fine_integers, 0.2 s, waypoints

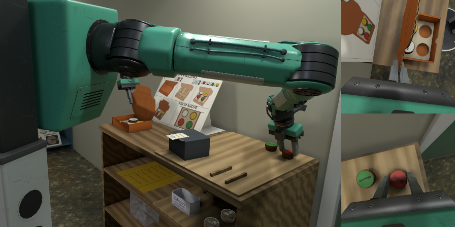R 545 -647 840, 36 -23 -90, -53 -85 0, 45. L 750 134 906, -21 -35 -91, -87 49 1, 2. Base. Camera -553 -598 1216, 90 35 -24, 37 -93 3
54473,-64683,84005,28343,-8120,6389,4524,75048,13380,90628,13915,-23843,2870,170,0,0,0

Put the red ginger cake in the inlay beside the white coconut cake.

54505,-64663,83957,28443,-8070,6400,4201,75057,13417,90625,14028,-23768,2878,495,26,-5,4
